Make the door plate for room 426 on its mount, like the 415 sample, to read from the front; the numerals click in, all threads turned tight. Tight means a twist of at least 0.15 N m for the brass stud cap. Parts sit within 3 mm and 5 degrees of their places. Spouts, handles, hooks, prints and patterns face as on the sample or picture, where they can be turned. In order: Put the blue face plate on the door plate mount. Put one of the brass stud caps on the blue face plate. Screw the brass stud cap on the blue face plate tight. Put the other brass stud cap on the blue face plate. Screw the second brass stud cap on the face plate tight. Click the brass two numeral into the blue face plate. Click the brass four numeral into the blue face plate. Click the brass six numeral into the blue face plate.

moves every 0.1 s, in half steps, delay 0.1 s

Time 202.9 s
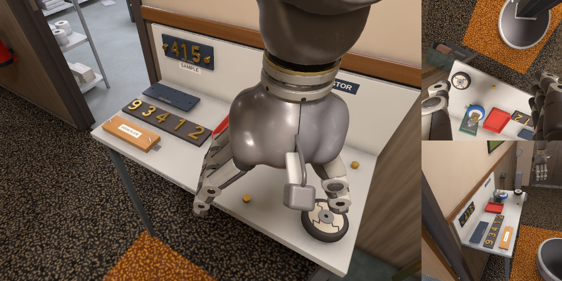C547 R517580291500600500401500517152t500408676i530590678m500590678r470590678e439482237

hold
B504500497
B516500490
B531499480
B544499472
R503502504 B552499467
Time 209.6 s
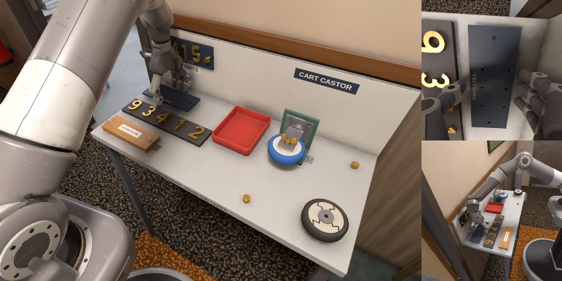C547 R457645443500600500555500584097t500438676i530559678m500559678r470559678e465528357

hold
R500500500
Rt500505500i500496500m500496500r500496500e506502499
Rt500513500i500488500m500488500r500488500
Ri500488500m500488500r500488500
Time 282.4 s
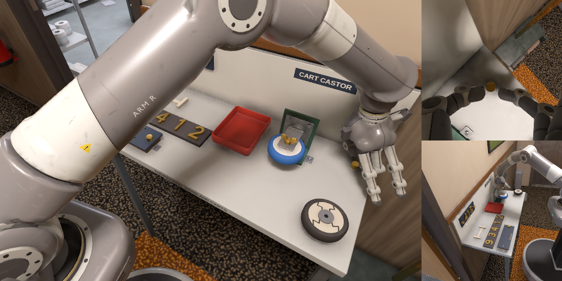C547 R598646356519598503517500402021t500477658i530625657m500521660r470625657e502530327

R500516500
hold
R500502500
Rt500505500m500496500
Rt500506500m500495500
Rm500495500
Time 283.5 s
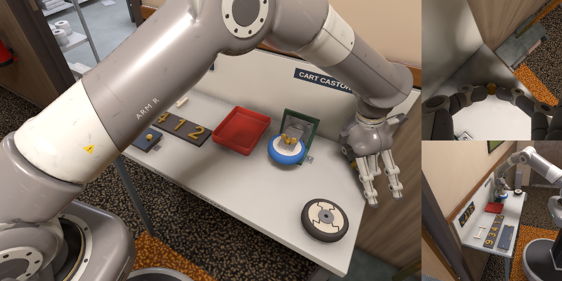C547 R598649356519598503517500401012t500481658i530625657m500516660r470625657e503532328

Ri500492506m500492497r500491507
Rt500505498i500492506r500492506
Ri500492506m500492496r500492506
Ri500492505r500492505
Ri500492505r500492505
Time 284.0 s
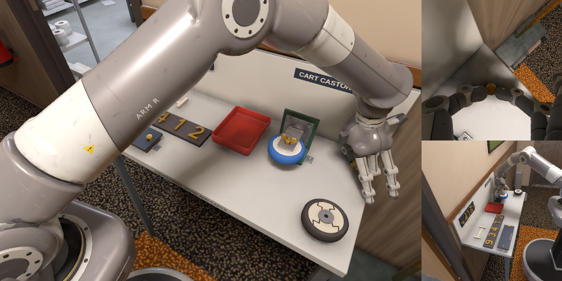C547 R598649356519598503517500401012t500480658i530613666m500516660r470613666e503532328

Ri500492505r500492505
R498494502i500492505r500492505
R498482502i500492505r500492505
R500462500i500493504r500492505
R502440498r500494503
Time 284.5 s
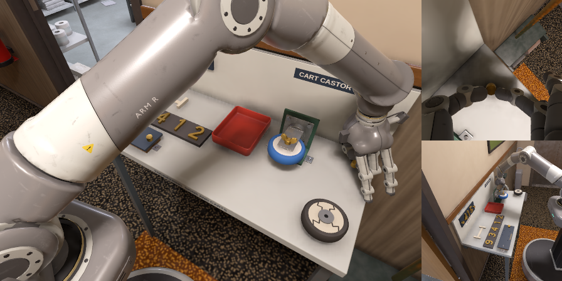C547 R598647357519598503517500402012t500480658i530601673m500516660r470604672e502531328

R500416498
R500402500
R498394500i500499500r500497501
R490396503e475456481
R465410509i500499500r500497501
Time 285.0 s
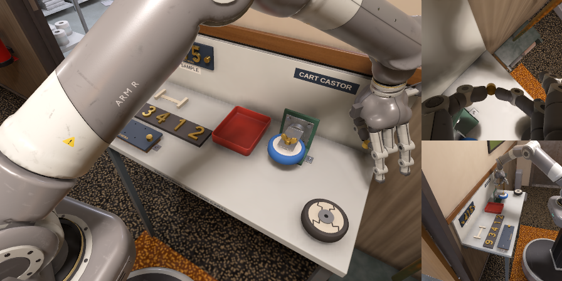C547 R598625357520598503517500401012t500480658i530597676m500516660r470598675e497521325

R437430514
R412462524500496500500
R400486525500488500500
R396498524498470502500
R396500524498450502500
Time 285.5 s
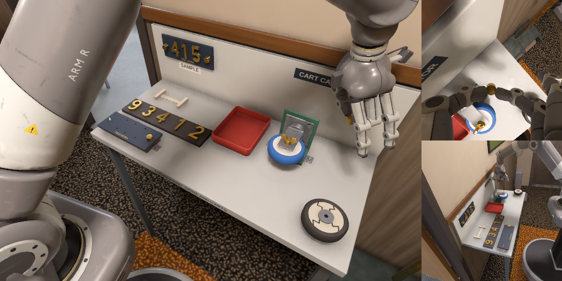C547 R580609362520598505521500402012t500480658i530595676m500516660r470595676e481505322

R399502526500430500500
R402500525500418500500
R404500523498414502500
R406500523498412502500
R406500523500412502500
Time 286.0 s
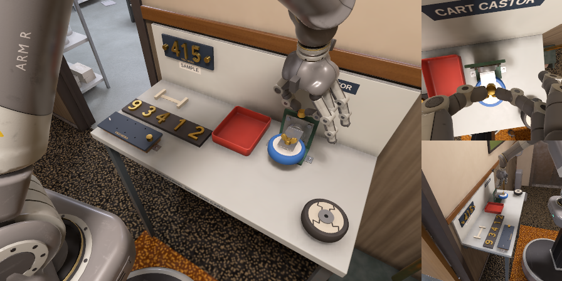C547 R552609369514598515577499436012t500480658i530595676m500516660r470595676e470494312

R406500523500412502500
R406500525500412502500
R406500525498414502500
R406500525498412502500
R406500525498412502500
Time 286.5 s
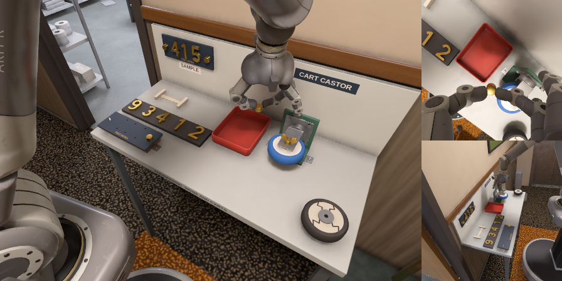C547 R526609376498598520599499515012t500480658i530595676m500516660r470595676e465489305

R407500527500412502500
R405500527500412502500e502502502
R407498527498414502500
R407498527498414502500
R405500527500412502500
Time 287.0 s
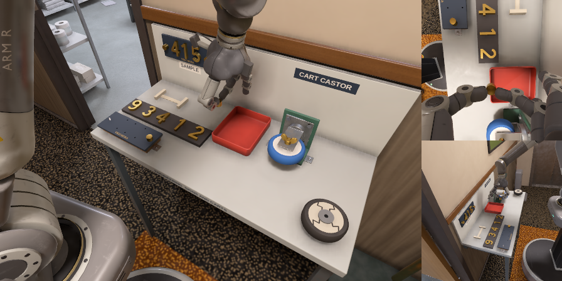C547 R500609383484598511555500584012t500480658i530595676m500516660r470595676e464489306

R405502527500412502500
R403500527500412500500
R405500527500414500500
R403502527498414500500
R405506527498414500500
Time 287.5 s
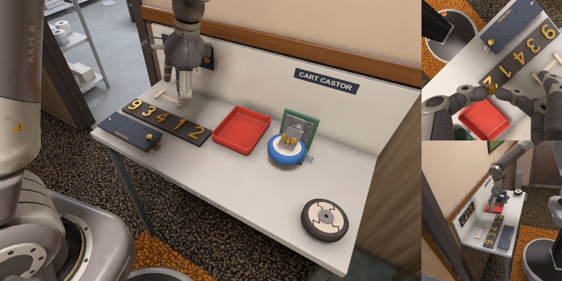C547 R473609391481598495473500596012t500480658i530595676m500516660r470595676e463491312

R405514527500414502500
R404524525500414502500
R408534522500414500500
R412540524500414500500
R412544522500414500500e492536560
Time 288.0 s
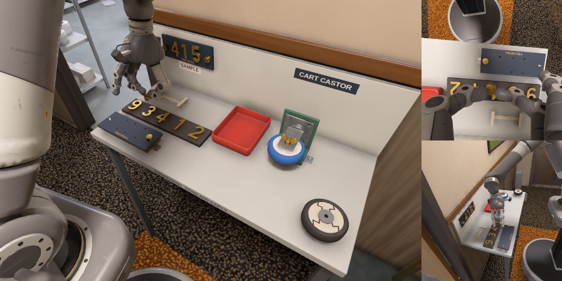C547 R447615398491598482411500545012t500480658i530595676m500516660r470595676e461497326

R412546522502414502500
R412548522502416502500
R412548520502420500500
R414548520502436500500
R420546521500456500500
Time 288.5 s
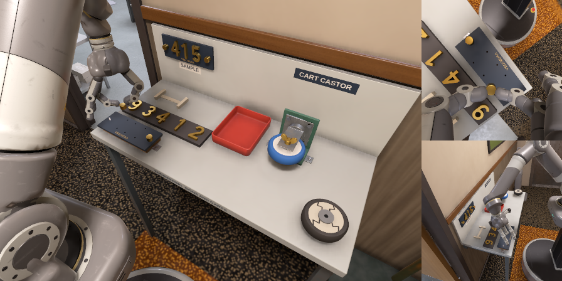C547 R424627405507598481406500466012t500480658i530595676m500516660r470595676e456507343

R440540516500476500500
R457532510
R476522505502498502500
R490514503
R498508500
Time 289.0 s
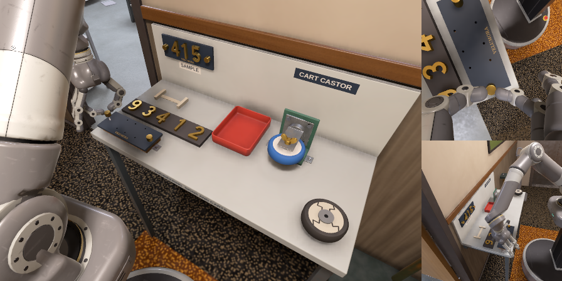C547 R409638409511598483416500446012t500480658i530595676m500516660r470595676e448516353

hold
hold
R500498500
hold
R502504500
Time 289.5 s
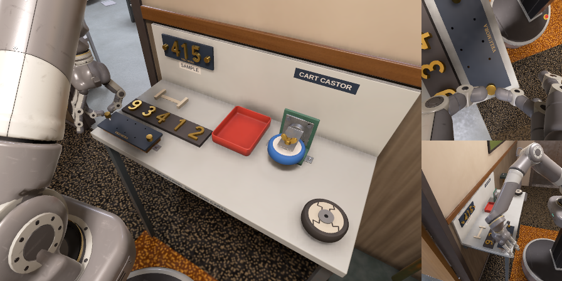C547 R408639409511598483416500446012t500480658i530595676m500516660r470595676e448516353

R504510499
R504512499
R500512500
hold
R500502500500502500500
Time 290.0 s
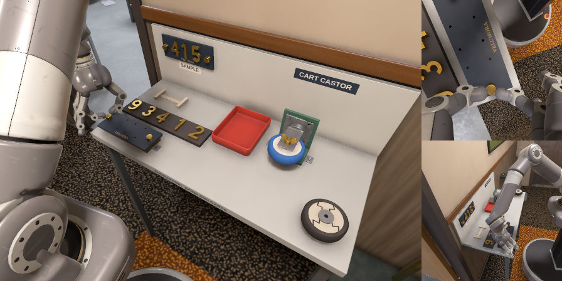C547 R409641409511598483416500446012t500481658i530595676m500516660r470595676e449517354

R502502500500514500500
R502502500500530500500
R502502502500540500500
R502502502500546500500
R500502502500548500500
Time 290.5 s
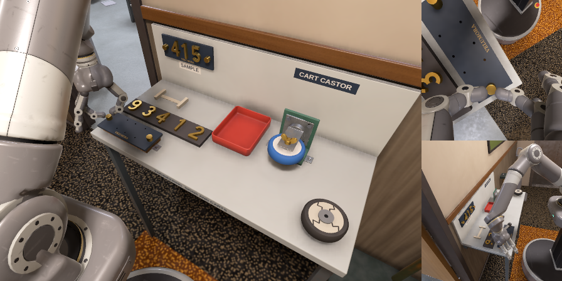C547 R409641409506598481406500467012t500481658i530595676m500516660r470595676e449517354

R500502502500544500500
R500502500500526500500
R500502500500510500500
hold
hold
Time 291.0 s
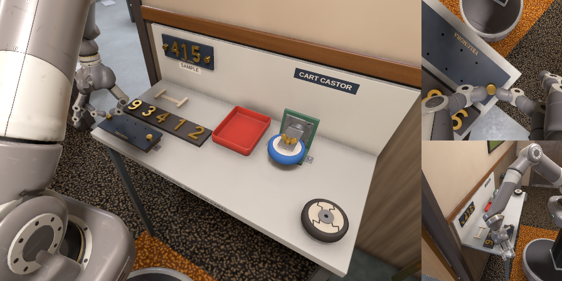C547 R409641409502598480400500493012t500481658i530595676m500516660r470595676e450517353

Rt500503499m500496498
Rt500499500m500499500
Rt500498500m500502500
Rt500497500m500503500
R500500500t500496500i500504498m500505500r500504498
Ri500516491m500504500r500515492
Rt500499500i500520489r500520489
Ri500519488r500520488
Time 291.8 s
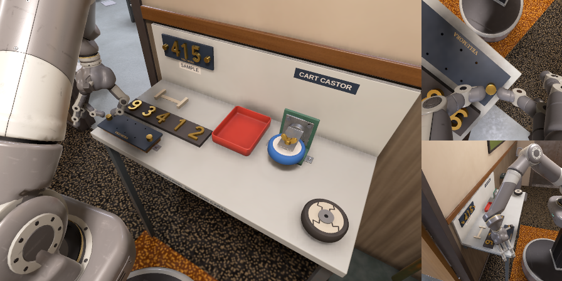C547 R409641409502598480400500492019t500477658i530600674m500520660r470599674e450517354

R498500502506484501500i500514490r500515489
R495500509517458504500i500506495r500510492e511490488
R489502512523442507500i500505496
R483504508523436509500i500505496r500505496
R482504504519450508500i500504496
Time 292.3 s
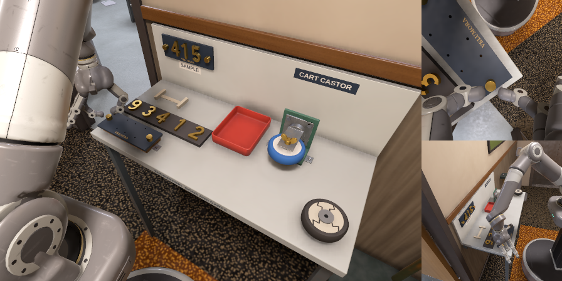C547 R408642411503600491406500466020t500477658i530620661m500521660r470622660e452515351

R490502501509476505500
Ri500503497r500502498
Ri500505496
hold
R501500494i500503497r500503497
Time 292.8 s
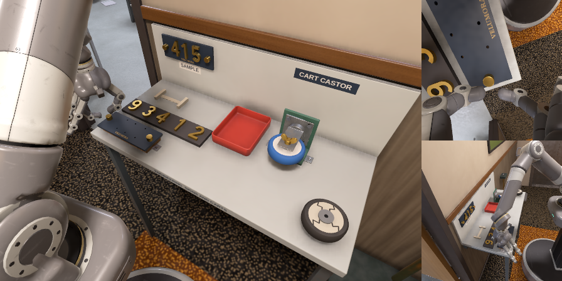C547 R405642412500600500416500445020t500477658i530622660m500521660r470623659e453514350

R504502481
R506502471
R512500466500500500500
R505502459
R487504459t500505498
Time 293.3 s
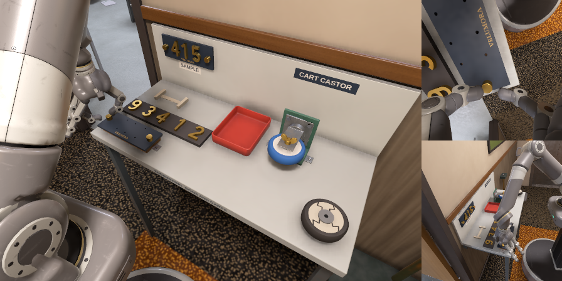C547 R407642408500600500416501445024t500473659i530625657m500521660r470623659e454511347

R485506466t500507498
R503506475t500510497
R520502499t500512496
R536502525
R533502538t500501500
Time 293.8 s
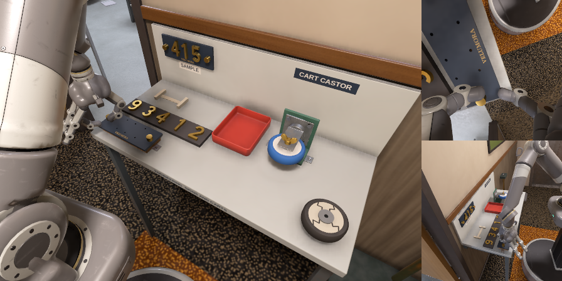C547 R409642402500600500416501445020t500478658i530625657m500521660r470623659e455508344

R515500534t500497501
R498500531
R486500534
R493502541m500495498
R515502540m500491497
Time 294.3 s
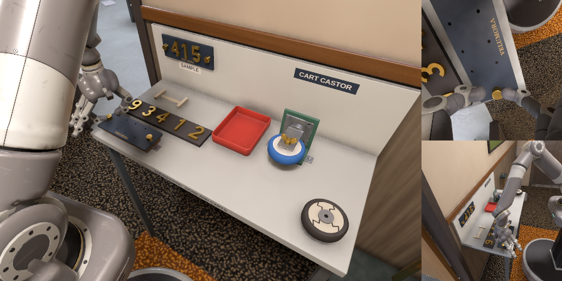C547 R411642410500600500417500445027t500477658i530625657m500528662r470623659e457512347

R516500530m500489497
R498502516m500485495
R473502494m500489496
R456500474m500498499
R465498462m500503501
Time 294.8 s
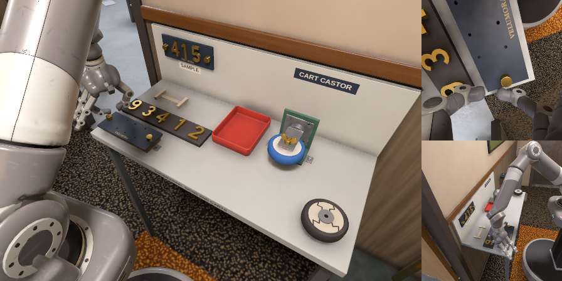C547 R410643416500600500416500446017t500477658i530625657m500517658r470623659e455515350

R487500463m500504502
R504500469
R512502466m500502501
R505502459
R487502459t500505498e503490490
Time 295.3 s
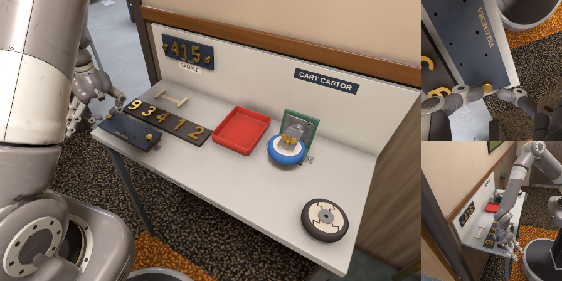C547 R407643408500600501416501445023t500473659i530625657m500520660r470623659e454511347

R485506466t500507498
R503506477t500511496
R522502501t500511496
R536500527t500507498
R536500540t500500501
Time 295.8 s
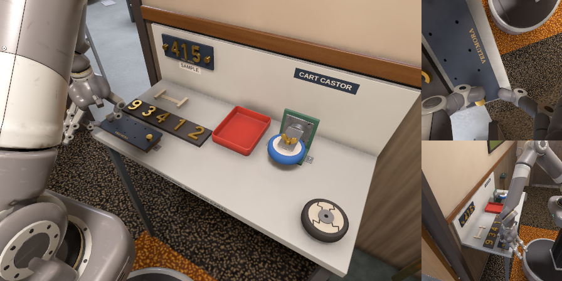C547 R409643402500600500416500445019t500478657i530625657m500521660r470623659e455508344

R515500536t500497501
R498500531t500497501
R488500534
R495502541m500495498
R515504540m500491498
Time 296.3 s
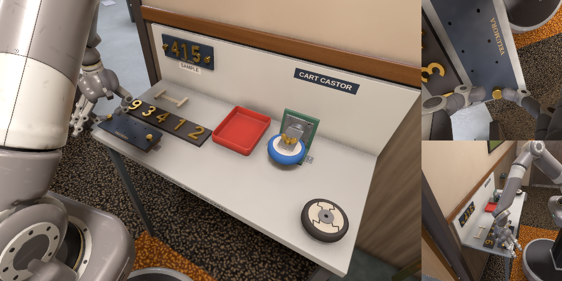C547 R411642410500600500417500445027t500477658i530625657m500528662r470623659e457512347

R516502530m500489497
R496502517m500486496
R473504494m500489496
R456500474m500498499
R465498462m500503501
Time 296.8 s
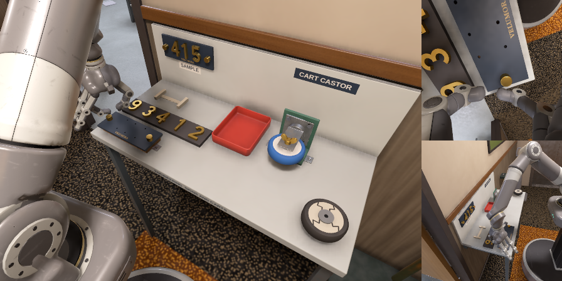C547 R410643416500600499416500446017t500477658i530625657m500517659r470623659e455515351

R487500463
R504500469
R512500466m500502501
R505502459
R486504457t500504499
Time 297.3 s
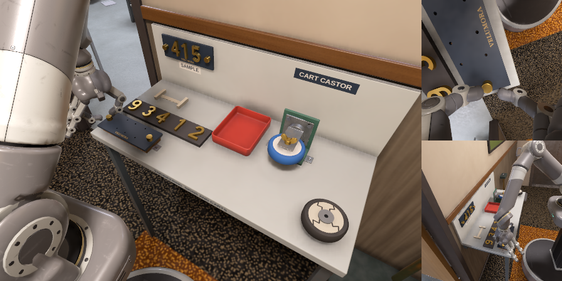C547 R407643408500600501416501445023t500473659i530625657m500520660r470623659e454511347

R485506466t500507498
R503506477t500511497
R522504501t500512496
R538502527
R535502538t500501500
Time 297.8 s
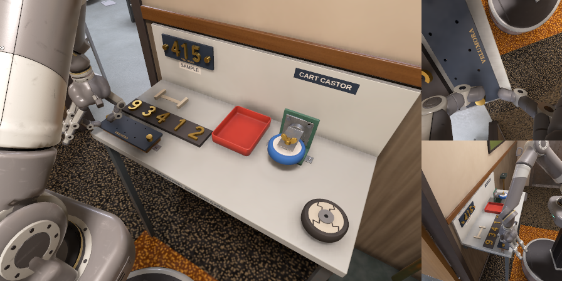C547 R409643402500600500416501445020t500478658i530625657m500521660r470623659e455508344

R517500536t500498501
R496500531t500497501
R488498534
R495500541m500495498e500520518
R515502540m500491497
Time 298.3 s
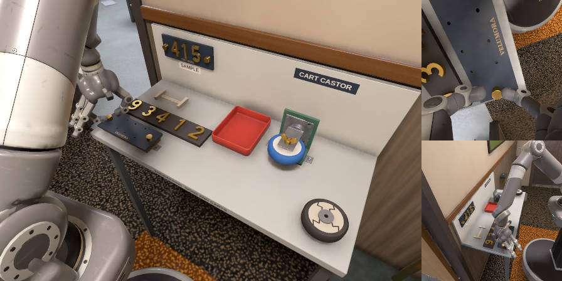C547 R412643410500600500417500445027t500478658i530625657m500528662r470623659e456512347

R516502530m500488496
R496502517m500485495
R473504494m500489496
R456500474m500498500
R465498468m500503502
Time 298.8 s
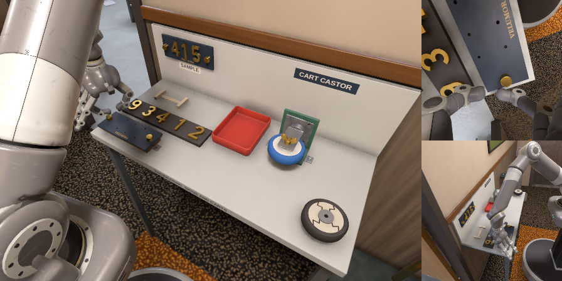C547 R410643416500600499416500446017t500477658i530625657m500517658r470623659e456516351

R485498482m500505502
hold
hold
R500500488
R503500475
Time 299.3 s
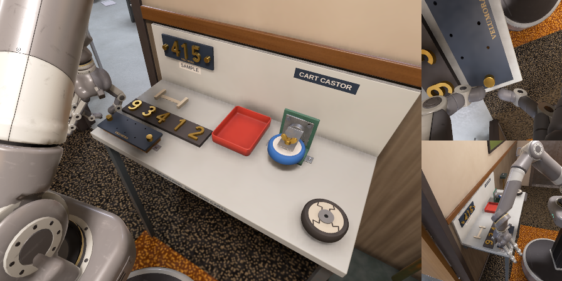C547 R405643412500600500416500445020t500477658i530625657m500521660r470623659e453514350

R508500471
R511502462
R496502458
R483506460t500505498
R492508471t500508497
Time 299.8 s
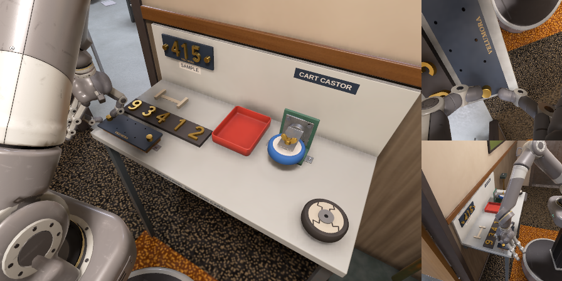C547 R408642405500600501416501446027t500471660i530625657m500521660r470623659e454510346

R512506486t500512496
R530502514t500511497
R539500533t500505499
R525500537t500499500
R505500534t500497501
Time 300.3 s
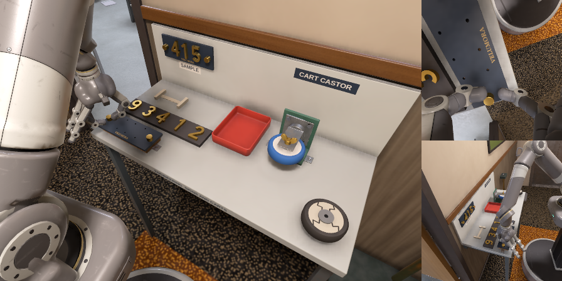C547 R412643405500600500416500445017t500480657i530625657m500521660r470623659e457510345

R490500530
R489500540
R505504540m500493498
R521504536t500499500m500490498
R507502523m500487497
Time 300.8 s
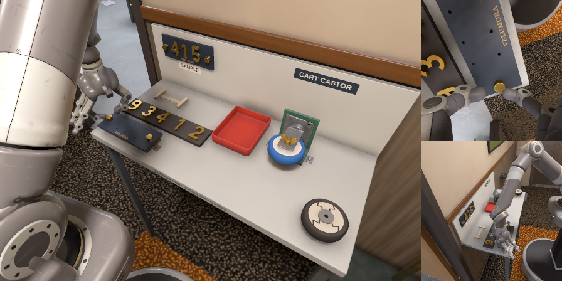C547 R411643413500600500416500445029t500477658i530625657m500530662r470623659e456514349

R485504506m500486496
R463502483
R457498465m500501500
R475498461m500504501
R495500466
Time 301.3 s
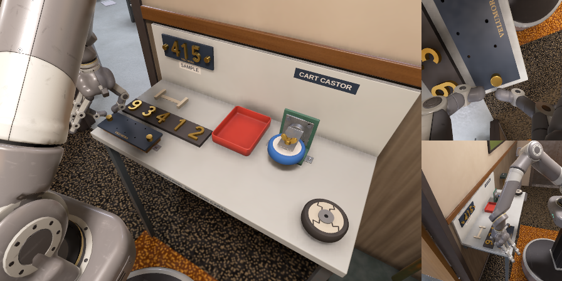C547 R406643413500600500416500446016t500477658i530625657m500517659r470623659e453514350

R508500471
R511502464t500502499e516490486
R497502460t500504499
R483504460t500506499
R492506471t500508498
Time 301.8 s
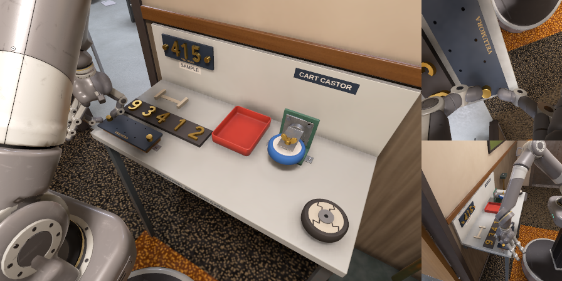C547 R408643405500600501416501446026t500471659i530625657m500520660r470623659e455510346

R510506487t500512496
R530502514t500510497
R539500535t500504499
R525500539t500499500
R506500533t500497501
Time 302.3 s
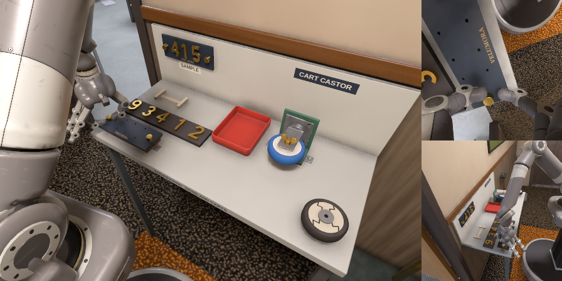C547 R412643405500600500416500445017t500480657i530625657m500520660r470623659e457510345

R494500531
R489500540m500497500
R504504542t500499500m500493498
R521504536m500491498
R509502523m500488496
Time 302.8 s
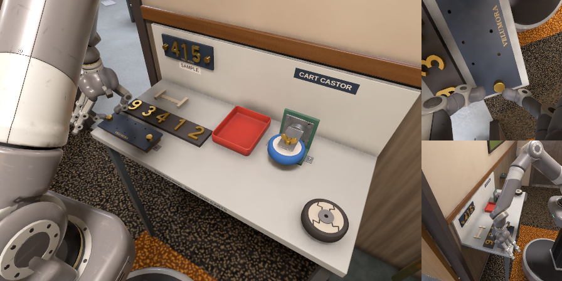C547 R411643413500600500416500445028t500478658i530625657m500529662r470623659e457514349

R485502508m500486495
R464500485m500492497
R464500469m500500501
R486500470500500502500m500504501
R509502479499500504500m500504502
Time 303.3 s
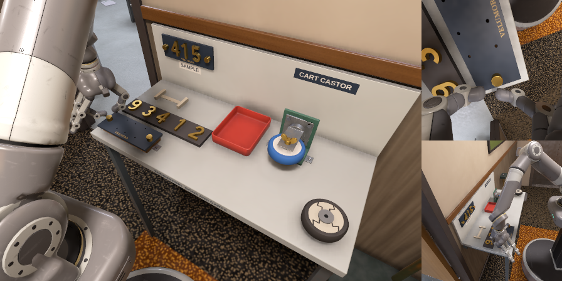C547 R407644413500600500416500446016t500477658i530625657m500516658r470623659e454515350

R516504486497500504500m500503501
R512504486497500504500
R507502491
Rt500505500m500496500r500502498
Rm500495500
